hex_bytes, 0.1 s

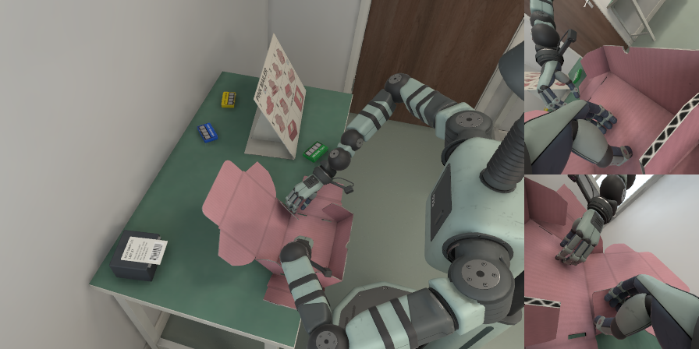R 115 996 711, -29 94 -18, -79 -35 -50, 26, tips 13 20 104, 17 58 106, 3 59 105, -10 59 102. L 124 1034 553, -2 100 -4, -29 -4 -96, 40, tips 13 -13 104, 18 -66 105, 4 -66 105, -10 -66 102. Base. Camera 1830, 0 76 65, 100 0 0

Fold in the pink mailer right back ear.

80983A84D82F7DD823AB08008008007FF7F97F280080080080080080080080080080080080078B800800800800800800800800800800800800800800800
